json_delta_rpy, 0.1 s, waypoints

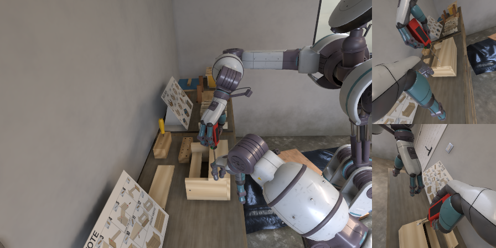R 564 129 1158, 0 2 -100, 66 75 2, 34, tips 7 29 151, 31 79 154, 7 88 156. L 509 307 1084, 0 0 -100, -53 85 0, 115, tips 21 10 153, 30 -125 155, 6 -126 155. Base. Camera 536 945 1704, 14 -86 -49, -99 -11 -9

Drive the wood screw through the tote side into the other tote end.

{"right": {"position": {"x": 0.2, "y": 7.9, "z": -3.2}, "rotation": {"roll": -0.3, "pitch": -2.0, "yaw": 0.0}, "grip": 0.17, "thumb": {"thumb_x": 12.0, "thumb_y": 40.0, "thumb_z": -12.0}, "index": {"index_x": -1.6, "index_y": -22.2, "index_z": -8.3}, "middle": {"middle_x": -0.9, "middle_y": -17.2, "middle_z": -6.0}}, "left": {"position": {"x": -0.2, "y": -0.8, "z": 0.5}, "rotation": {"roll": 0.1, "pitch": 0.0, "yaw": 0.2}, "thumb": {"thumb_x": 0.1, "thumb_y": 0.8, "thumb_z": 0.1}, "middle": {"middle_x": 0.0, "middle_y": -0.2, "middle_z": -0.1}}, "base": {"forward": -0.4, "left": 0.7, "turn_left": 0.0}}
